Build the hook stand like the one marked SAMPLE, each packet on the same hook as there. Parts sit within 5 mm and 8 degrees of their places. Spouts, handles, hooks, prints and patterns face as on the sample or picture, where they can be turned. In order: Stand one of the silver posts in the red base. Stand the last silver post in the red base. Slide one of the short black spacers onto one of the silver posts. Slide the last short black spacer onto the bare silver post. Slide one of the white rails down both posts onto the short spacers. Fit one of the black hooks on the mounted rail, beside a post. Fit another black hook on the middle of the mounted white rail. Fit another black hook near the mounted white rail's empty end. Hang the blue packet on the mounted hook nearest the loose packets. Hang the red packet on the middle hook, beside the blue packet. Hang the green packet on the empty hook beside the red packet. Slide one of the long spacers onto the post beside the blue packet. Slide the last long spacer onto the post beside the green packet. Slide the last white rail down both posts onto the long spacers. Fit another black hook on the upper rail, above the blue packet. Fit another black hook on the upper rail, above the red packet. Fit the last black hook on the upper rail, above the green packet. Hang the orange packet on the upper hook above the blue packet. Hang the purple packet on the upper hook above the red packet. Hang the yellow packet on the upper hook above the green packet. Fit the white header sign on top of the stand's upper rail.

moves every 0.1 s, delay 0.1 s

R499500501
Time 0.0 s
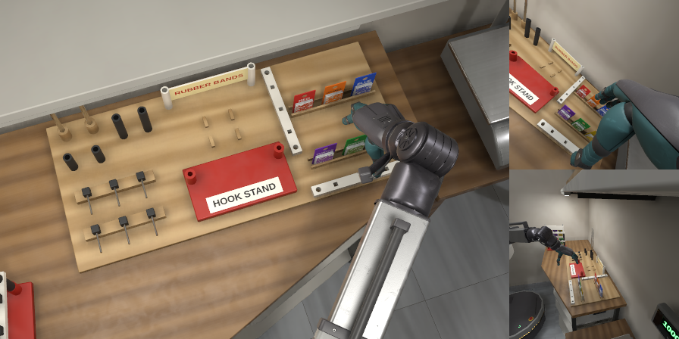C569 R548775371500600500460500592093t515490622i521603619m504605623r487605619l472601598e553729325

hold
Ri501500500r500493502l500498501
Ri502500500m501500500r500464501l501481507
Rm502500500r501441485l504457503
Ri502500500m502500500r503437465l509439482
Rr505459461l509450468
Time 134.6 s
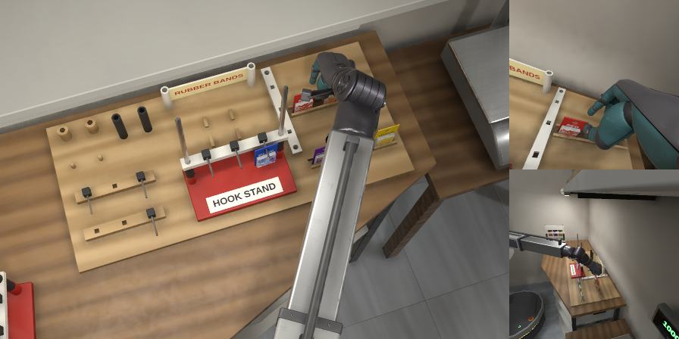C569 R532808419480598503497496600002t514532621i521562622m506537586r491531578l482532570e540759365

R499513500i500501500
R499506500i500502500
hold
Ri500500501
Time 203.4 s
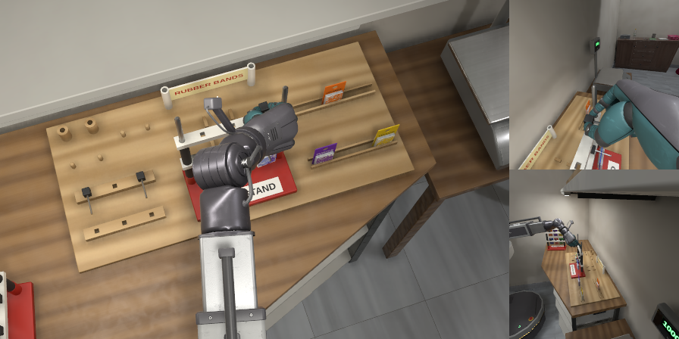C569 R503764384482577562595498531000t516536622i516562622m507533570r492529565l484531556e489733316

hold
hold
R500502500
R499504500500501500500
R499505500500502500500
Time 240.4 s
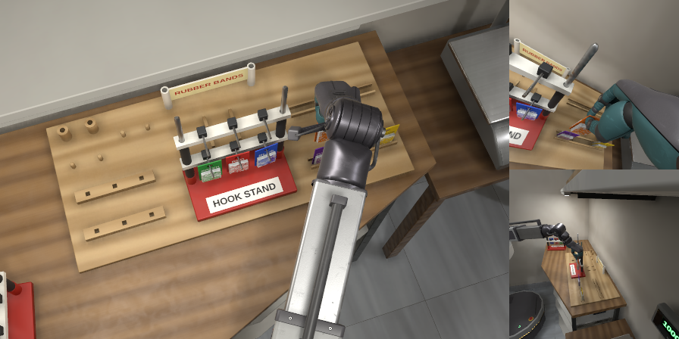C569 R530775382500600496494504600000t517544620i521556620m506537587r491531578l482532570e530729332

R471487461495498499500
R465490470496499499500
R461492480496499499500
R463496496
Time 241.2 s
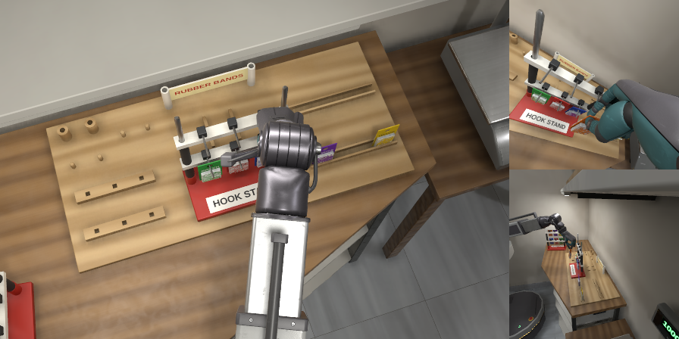C569 R506769366503599488492512599000t517544620i521557620m506537587r491531578l482532570e508722321

hold
hold
hold
R500500501503502500500
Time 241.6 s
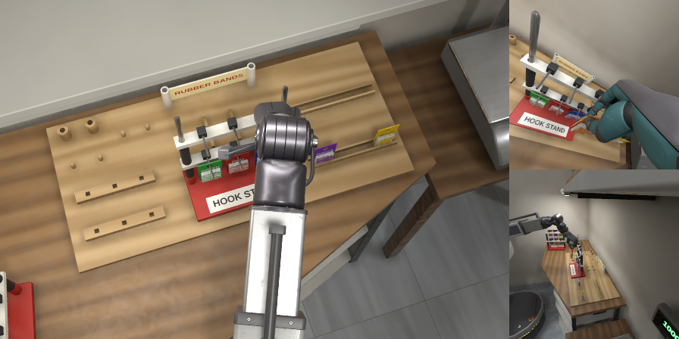C569 R505769368503599488492512599000t517544620i521557620m506537587r491531578l482532570e508723323

R499500502506503500500
R499501502508505501500
R499502503510506501500
R498502505509505500500
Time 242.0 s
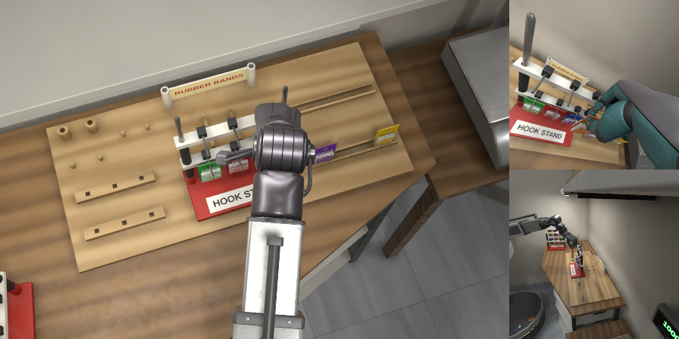C569 R505769369501600497498503600000t517544620i521557620m506537587r491531578l482532570e507724319

R497502508508504500500
R496502511
R495503514
R495503515
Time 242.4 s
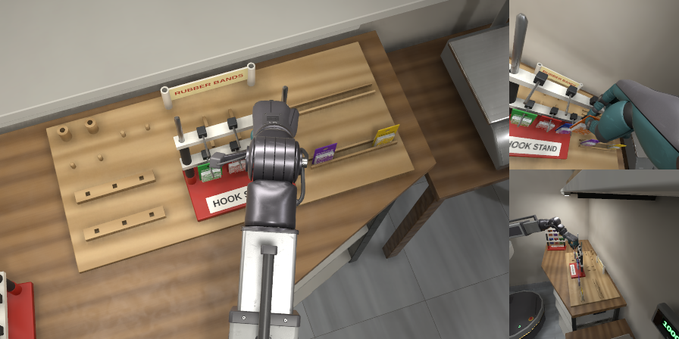C569 R503770373501600506503494600000t517544620i521557620m506537587r491531578l482532570e505728317

R496502512
R497501507
hold
hold
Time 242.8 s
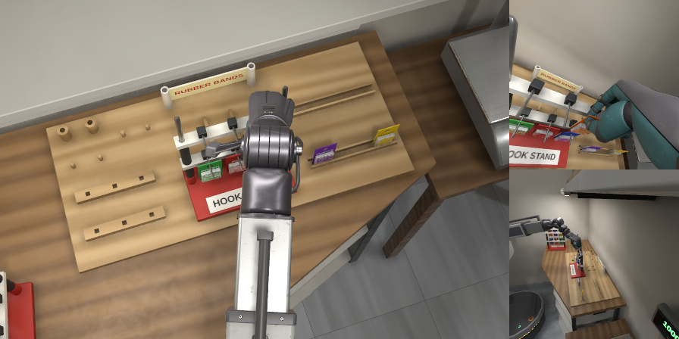C569 R502771377501600506503494600000t517544620i521557620m506537587r491531578l482532570e503728322

hold
Rt497493501i499503501
Ri499504501
Rt498493501i499504501
Rt498492501i500506501
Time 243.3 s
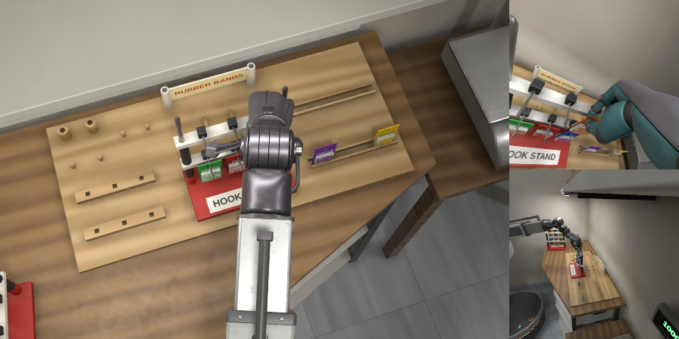C569 R502771377501600506503494600000t516540621i520558621m506536586r491531578l482532570e503728322

Rt498494501i501502501
Rt498496500i501500500
Rt499499500
Ri501500500
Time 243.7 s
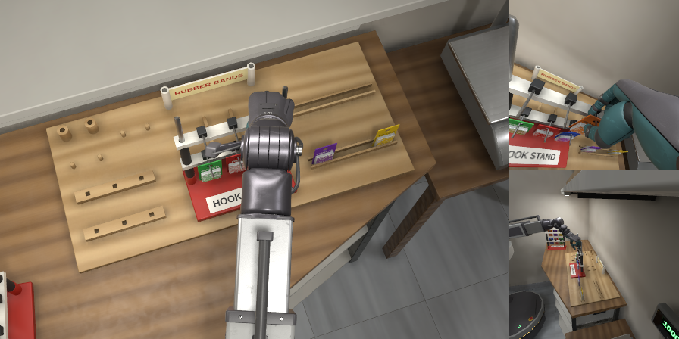C569 R502771377501600506503494600001t514533622i520562622m506536587r491531578l482532570e503728322

Ri500498500
hold
hold
Ri500501500
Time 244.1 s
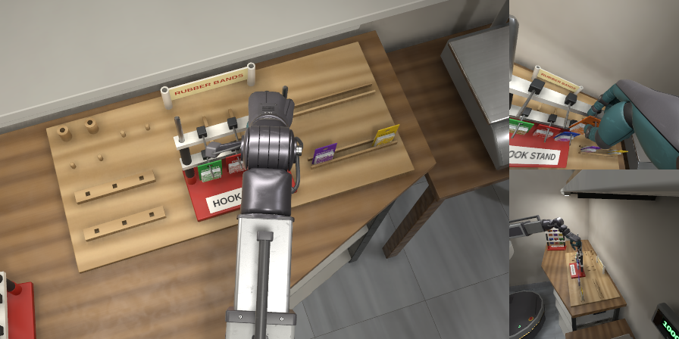C569 R502771377501600506503494600000t513533622i521559622m506536587r491531578l482532570e503728322

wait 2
Ri500499500
R500500502
hold
Ri500501500
hold
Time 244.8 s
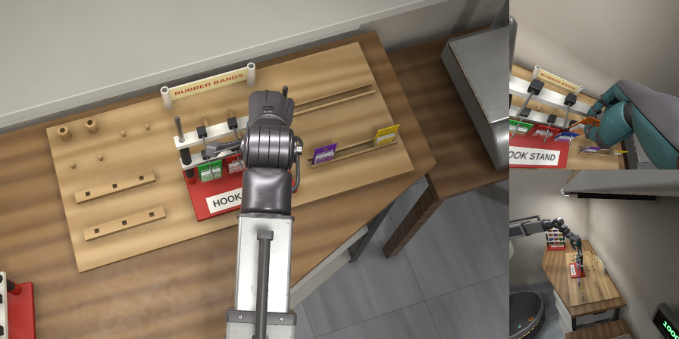C569 R502771378501600506503494600000t513533622i521560622m506536587r491531578l482532570e503728322

hold
R500491500i500499500
R501482500
R505476496501500501500
R513475492502500502500i500501500
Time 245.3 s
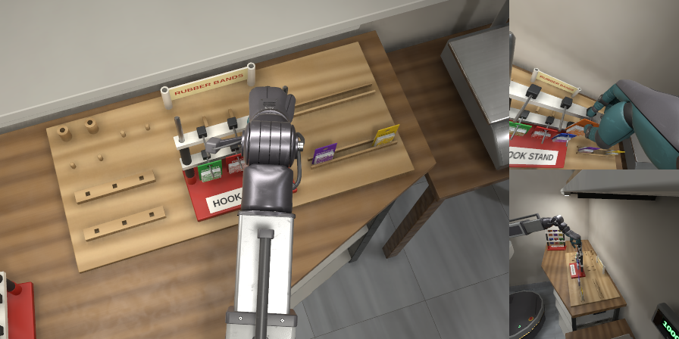C569 R502765377501600507503493600000t513533622i521560622m506536587r491531578l482532570e504725322

R527483491502499502500
R539495494502499503500
R544511500501499503500i500499500
R543525507500499503500
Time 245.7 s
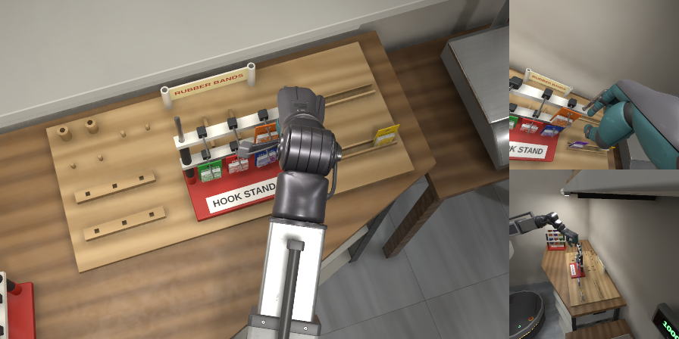C569 R516760374497599510502490600001t513533622i521561622m506536587r491531578l482532570e514720318

R537534512500499502500
R532538514500499502500i500501500
R527541515499499502500
R524543516499499501500
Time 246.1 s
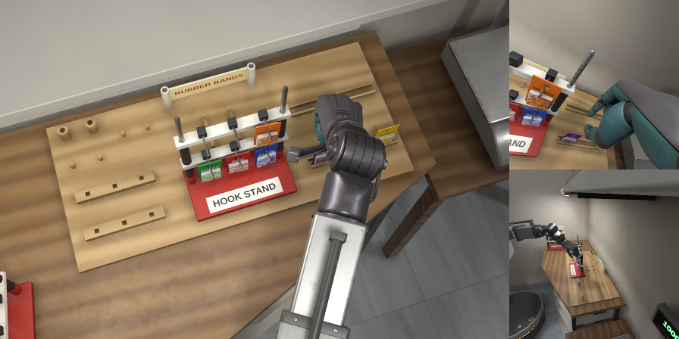C569 R531775379493599509500491600000t513533622i521560622m506536587r491531578l482532570e530731322

R520545516499499501500i500499500
R517546516499499502500
R513543514500499502500
R508539510500499501500i500501500
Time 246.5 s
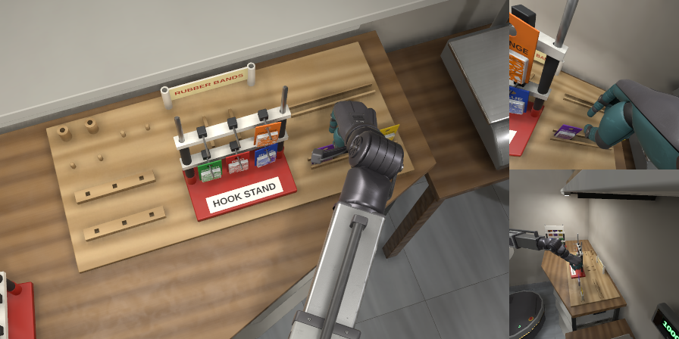C569 R540795386489599507499493600000t513533622i521560622m506536587r491531578l482532570e540747330

R504532506i500502501
R501526503500500500500
R500520500
R500516500i501502500
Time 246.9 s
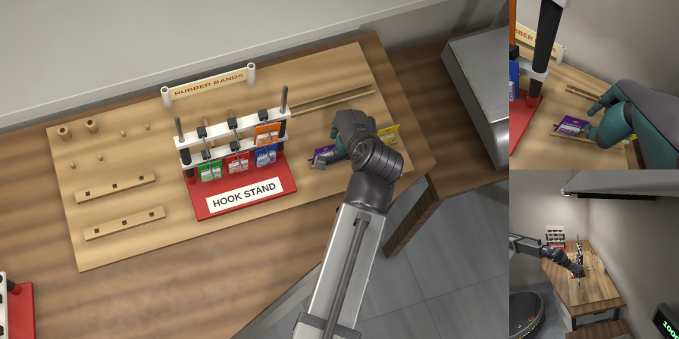C569 R542809388489599507498493600001t513533622i521562623m506536587r491531578l482532570e543760333

R499509500
Ri500502500
Ri500502500
hold
Rt500505500i500496499
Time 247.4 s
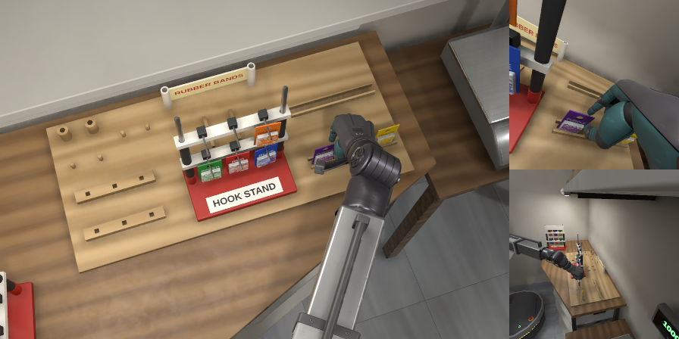C569 R542812388489599507498493600002t513533622i521564623m506536587r491531578l482532570e543764332

Rt501508499i501494499
Rt501508499i500494499
Rt501509498i500494499
Rt501507498i499495498
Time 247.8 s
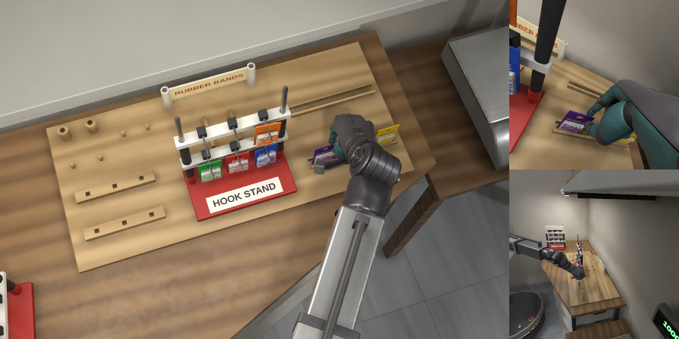C569 R542812388489599507498493600000t514539621i522559622m506536587r491531578l482532570e543764332

Ri500497499
Ri500498499
Rt501509497i500495498
Rt501510497
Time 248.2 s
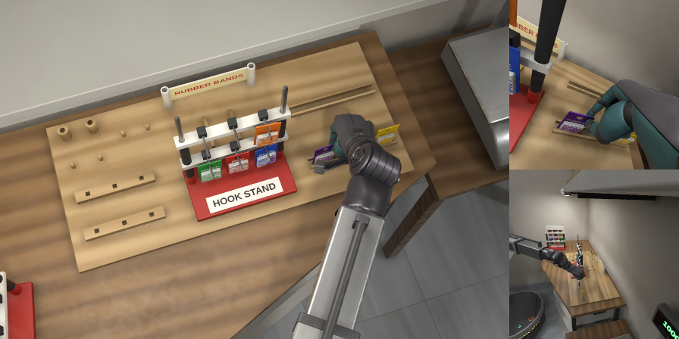C569 R542812388489599507498493600000t515541621i521555621m506537587r491531578l482532570e543764332

Ri500495498
Rt502511496i500495498
Rt502512495
hold
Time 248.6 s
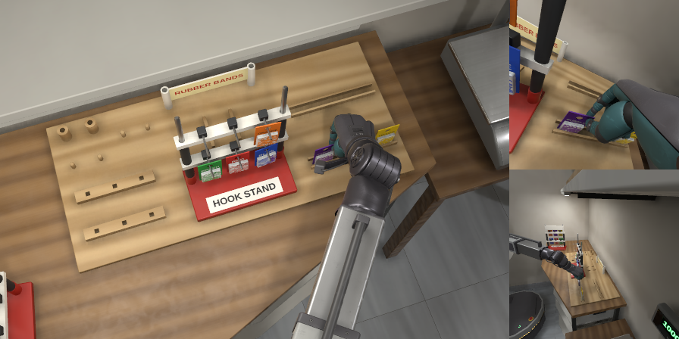C569 R542812388489599507498493600000t516542621i522554620m506537587r491531578l482532570e543764332

R500498501
R500491501
R499483500
R497477498
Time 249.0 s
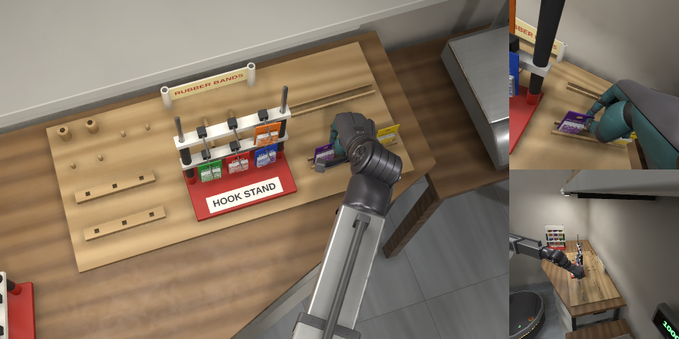C569 R542810388489599507498493600000t516543621i522555620m506537587r491531578l482532570e543762333

R494473495
R488468488499500500500
R482463480498501499500
R477462475498501499500
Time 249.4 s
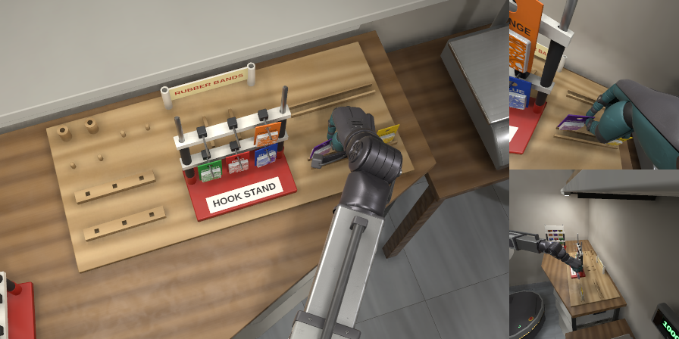C569 R538797384489599506498493600000t516543621i522555620m506537587r491531578l482532570e541752330

R475465473498501500500
R473467472498501500500
R470469472497501500500
R467472472497502499500
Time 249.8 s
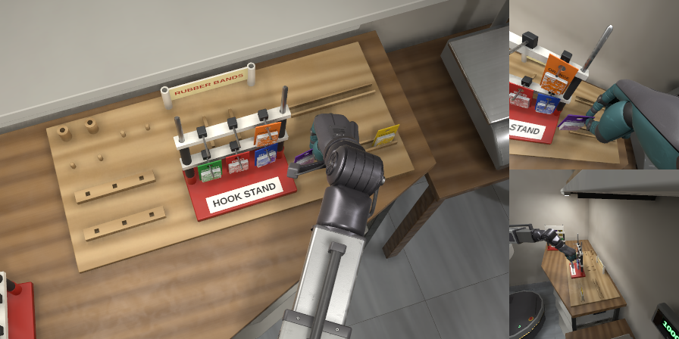C569 R527781371490599504500496600000t516543621i522555620m506537587r491531578l482532570e531738319

R464476474497502499500
R459480481496503499500
R457484490495504500500
R461489503495504500500
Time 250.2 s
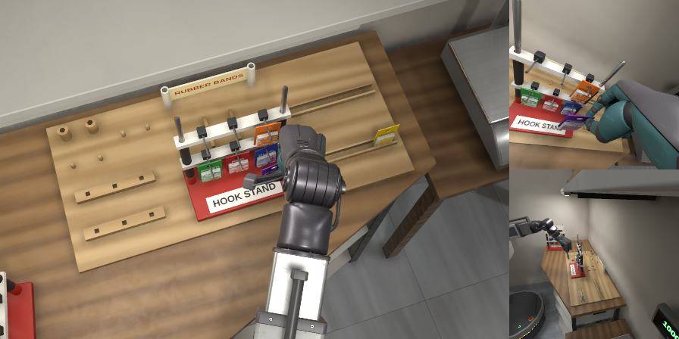C569 R511771361492600500505500600000t516543621i522555620m506537587r491531578l482532570e516729309

R470495514496503500500
R481500517
R491503515499500500500
R497502509
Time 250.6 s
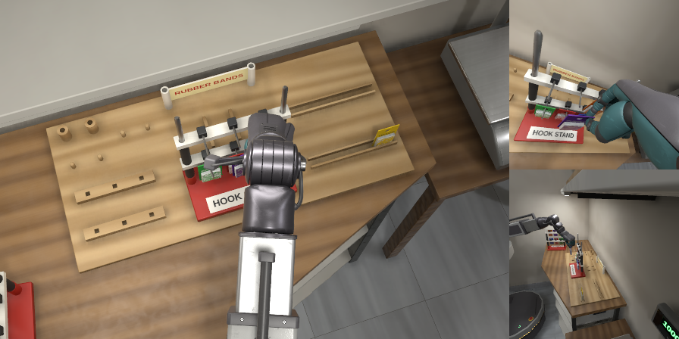C569 R499769365492600496508505600000t516543621i522555620m506537587r491531578l482532570e504725314

hold
hold
R500501503501502501500
R499502506501505501500
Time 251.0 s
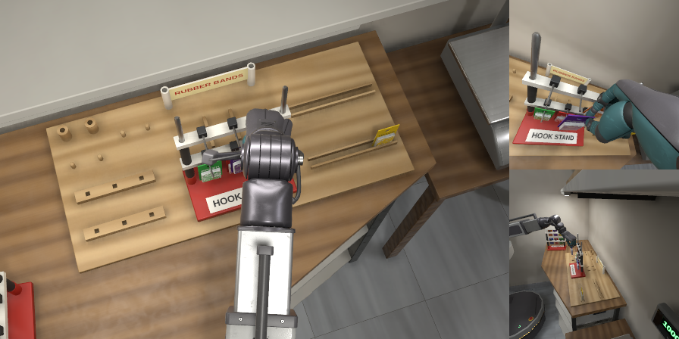C569 R499769367492600496509505599000t516543621i522555620m506537587r491531578l482532570e503725317

R498502509501505500500
R496502511500504500500
R496502513
R496503514
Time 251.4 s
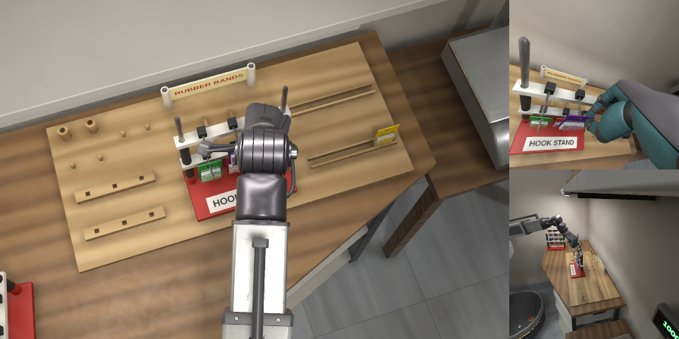C569 R498770371491600497515504599000t516543621i522555620m506537587r491531578l482532570e502726319

R496503513
R497502511
R498501506501500500500
R499500502
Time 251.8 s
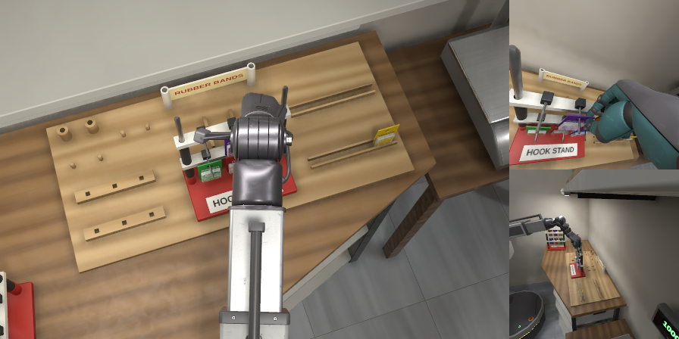C569 R496771376491600497515505599000t516543621i522555620m506537587r491531578l482532570e500726324

hold
hold
Rt498493501i500505502
Rt499493501i500503501
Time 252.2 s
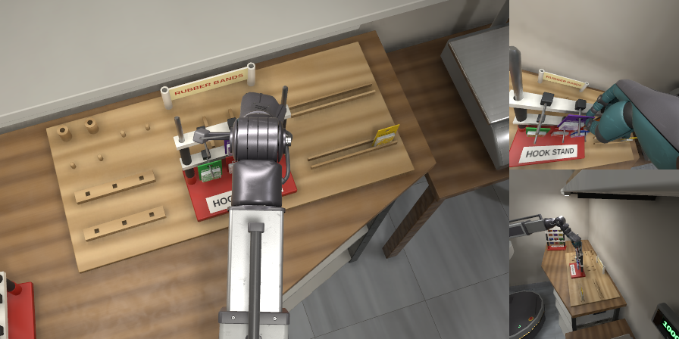C569 R496771376491600498515504599000t516543621i522555620m506537587r491531578l482532570e500727324

Rt499493501
Rt499493500i499502500
Rt499495500i500505501
Rt499497500i499505501
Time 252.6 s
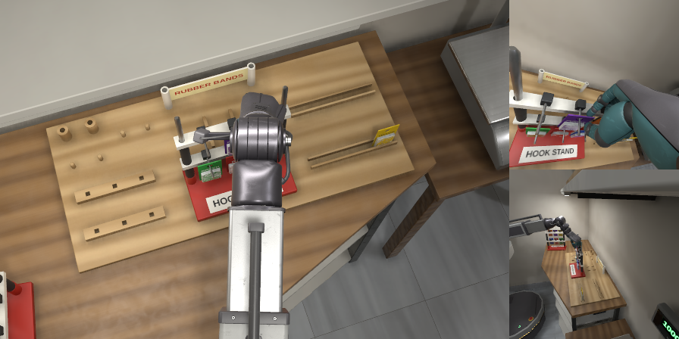C569 R496771376491600498515504599000t514534622i522558622m506536587r491531578l482532570e500727324

Ri499502500
Ri499500500
Ri500499500
Ri500498500
Ri500499500
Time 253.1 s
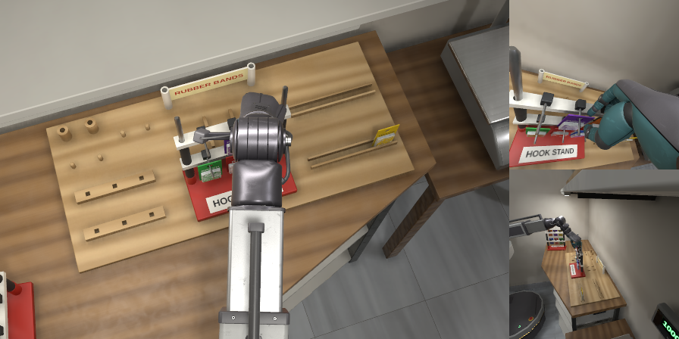C569 R496771376491600498515504599001t514532622i521561622m506536587r491531578l482532570e500727324

Ri500501500
R500499501i500503500
R500491501i500502500
R501482500i500499500
R506475499
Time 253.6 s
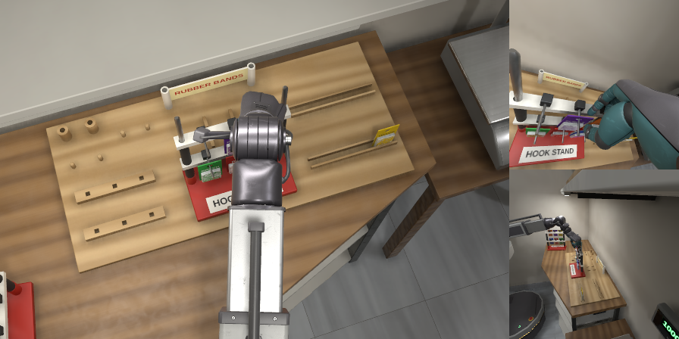C569 R496769376491600498515504599002t514532622i521563622m506536587r491531578l482532570e500725324

R513471498501499500500i500498500
R526473498503497499500i500501500
R539480497504496499500
R547493500505496499500
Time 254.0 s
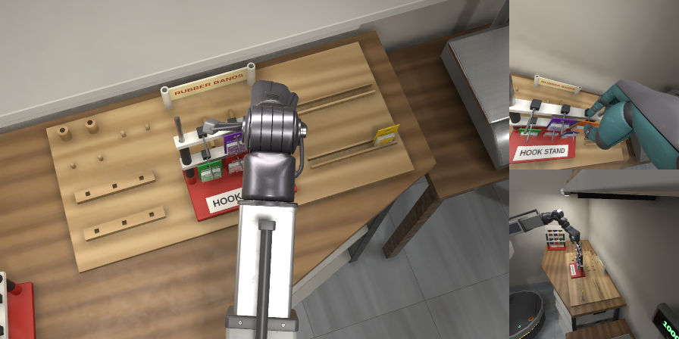C569 R503758375492600500513501599001t514532622i521561622m506536587r491531578l482532570e506716323

R548506504504496499500i500499500
R546516509503496500500i500498500
R545521512503496500500
R543524513502496500500i500501500
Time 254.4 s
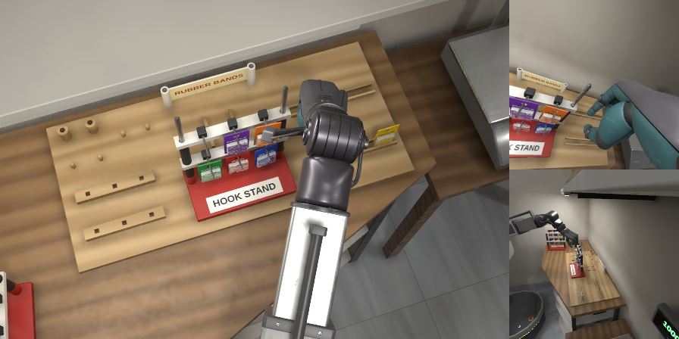C569 R523759376492600505507496600001t514532622i521561622m506536587r491531578l482532570e524718322

R541527514501497500500i500503501
R539528516501498500500
R538528517501498500500i500501500
R537529517501498500500i500501500
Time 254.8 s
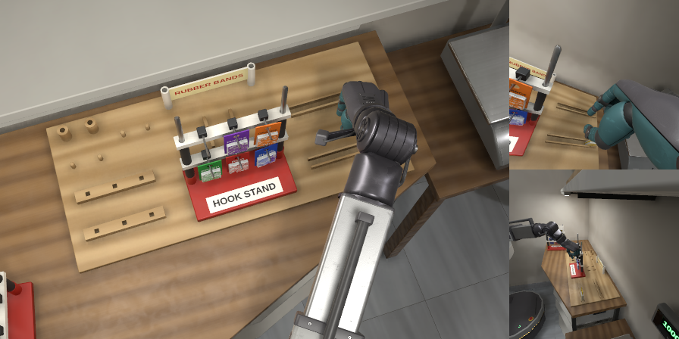C569 R542770383491599507502493600002t514532622i521563623m506536587r491531578l482532570e542728328

R536530517501498500500
R536531518500498500500i500501500
R535532518i500499500
R532534518500499500500
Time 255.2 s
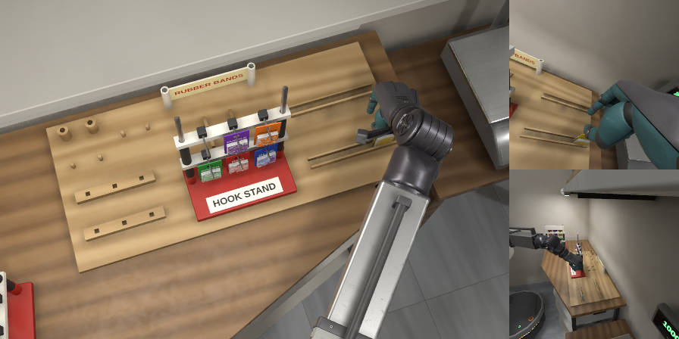C569 R558784390490599507498493600003t514532622i521564623m506536587r491531578l482532570e558739336

R530535516500499501500
R524534513i500501500
R518532510500500500500i500501500
R508528506
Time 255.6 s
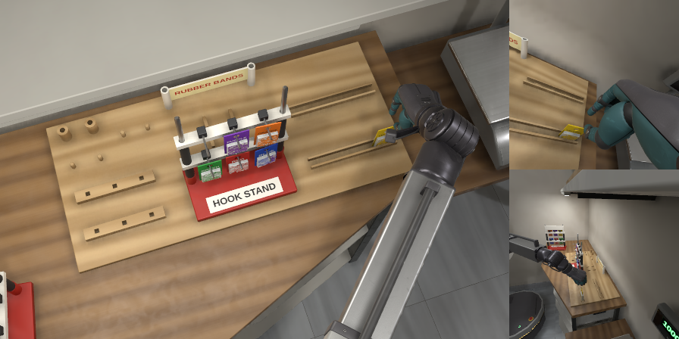C569 R572799397488599506497493600002t514532622i521563623m506536587r491531578l482532570e571752343

R502524502
R500520500i500499500
R499515500
R499508501i500499500
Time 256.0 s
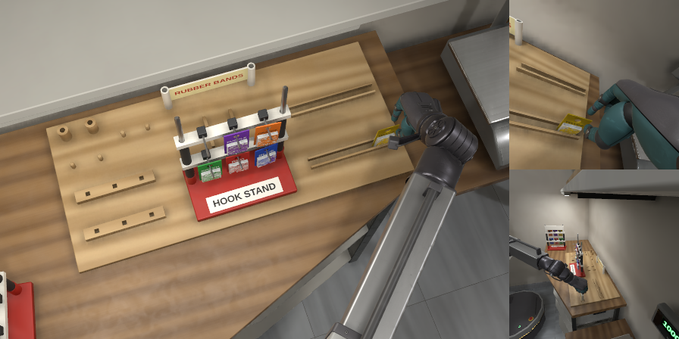C569 R574810398488599506497493600002t514532622i521564623m506536587r491531578l482532570e573762345

R499502501i500501500
Ri500501500
hold
hold
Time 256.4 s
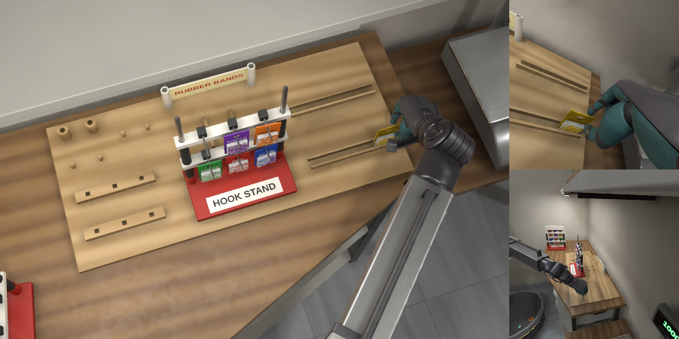C569 R574812398489599506497493600002t514532622i521564623m506536587r491531578l482532570e573764345

hold
Ri500499500
R498499500
Ri500500501
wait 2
Ri500501500
R500500501
R502500501
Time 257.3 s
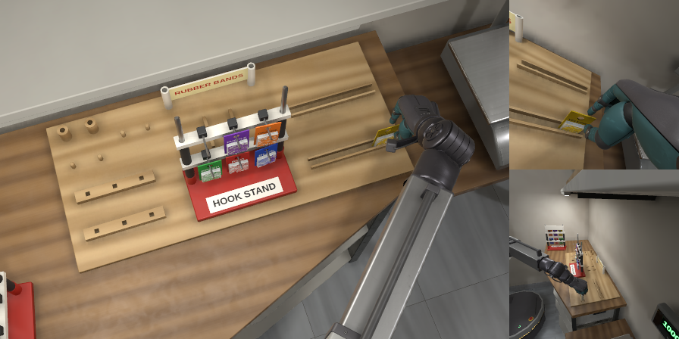C569 R574812398489599506497493600003t514532622i521564623m506536587r491531578l482532570e573764345

R502500501500500499500
hold
hold
Rt500505500i500496499
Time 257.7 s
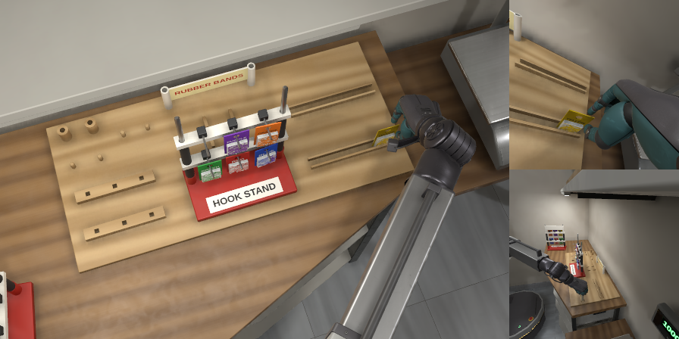C569 R575812399489599507497493600003t514532622i521565623m506536587r491531578l482532570e573764345

Rt501507499i501494499
Rt501507499
Rt501508499i500494499
Rt501508499i499494499
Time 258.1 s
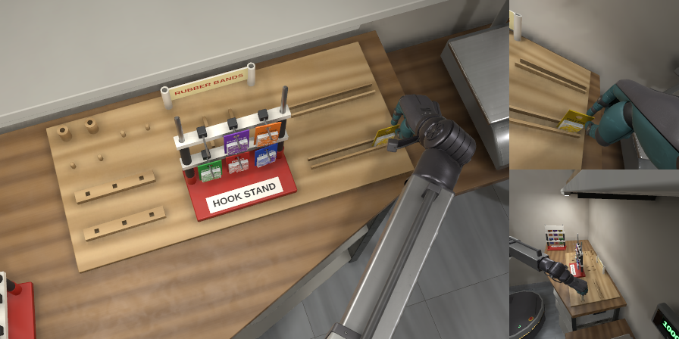C569 R575812399489599507497493600000t514538621i522559622m506536587r491531578l482532570e573764345

Ri499496499
Ri500499500
Rt501508496i500501500
Rt502511495i501501500
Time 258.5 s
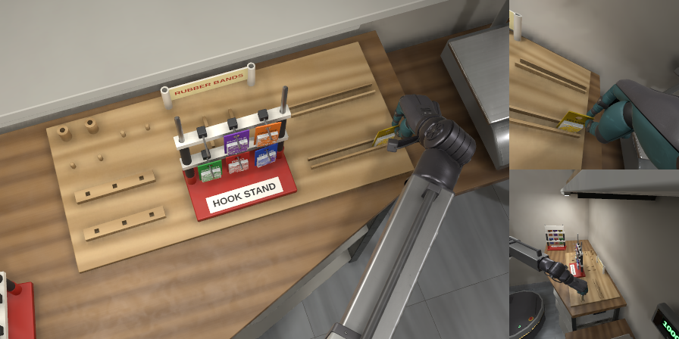C569 R575812399489599507497493600000t515541622i521555621m506537587r491531578l482532570e573764345

Rt502512494
Rt501512495
hold
R499499500t500509497
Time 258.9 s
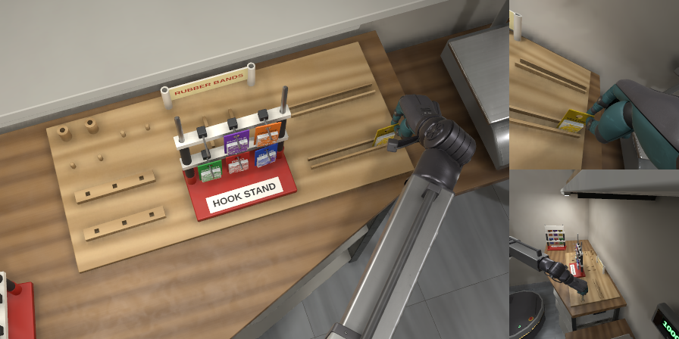C569 R575812399489599507497493600000t517545619i522558622m506537587r491531578l482532570e573764345

R499492500
R499484500
R497478499
R493474496
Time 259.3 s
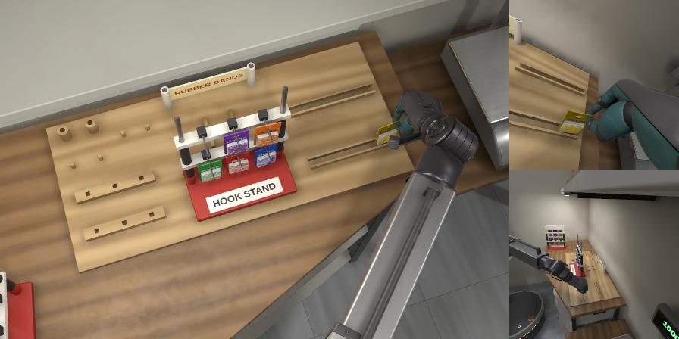C569 R575807398489599507497493600000t517545620i522558622m506537587r491531578l482532570e573760345

R482471489
R472471482
R465473478500500501500
R462476476
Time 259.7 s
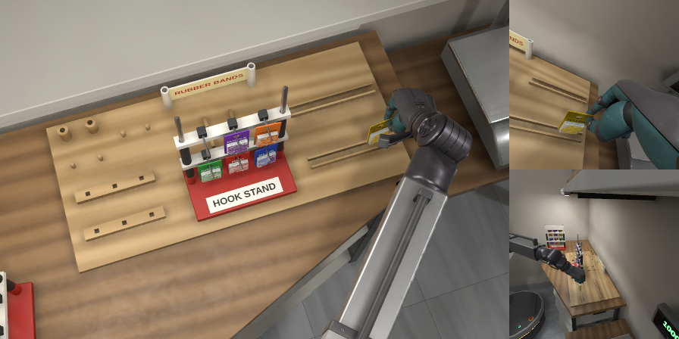C569 R566795392489599507497493600000t517545620i522558622m506537587r491531578l482532570e566750340

R461478476500501500500
R460480475
R460482475500500501500
R459483476
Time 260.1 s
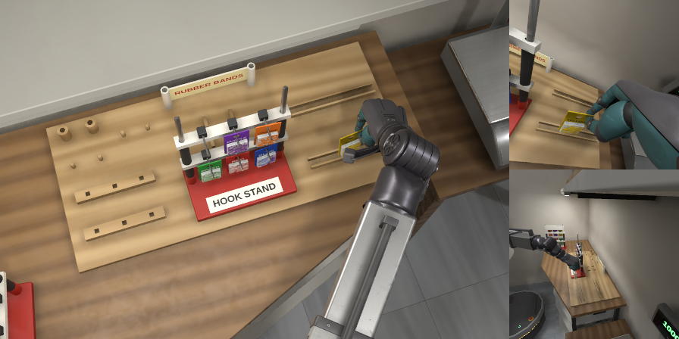C569 R549785381489599508498492600000t517545620i522558622m506537587r491531578l482532570e551742328

R458483476
R458484476500500500500
R458485477
R457485477500500501500
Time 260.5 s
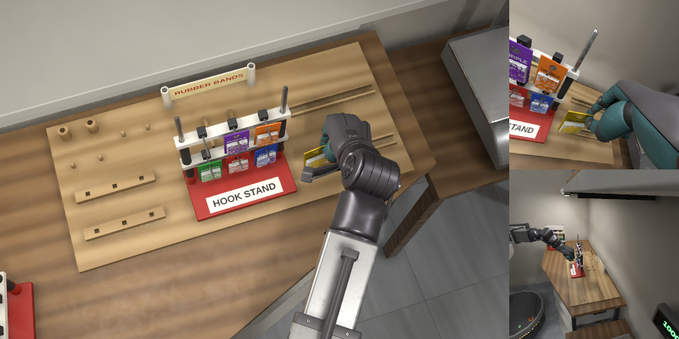C569 R531778370489599508498492600000t517545620i522558622m506537587r491531578l482532570e535736316

R457486477
R456487478500501501500
R455487480
R455488482
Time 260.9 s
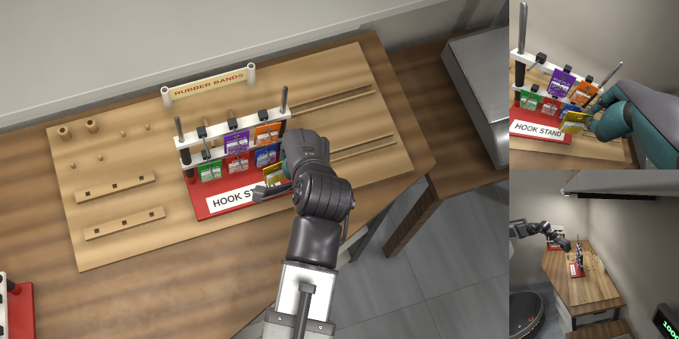C569 R512772360488599509500491600000t517545620i522558622m506537587r491531578l482532570e519732305

R454489487501500500500
R454492493
R461496504501501501500
R470501514502501501500
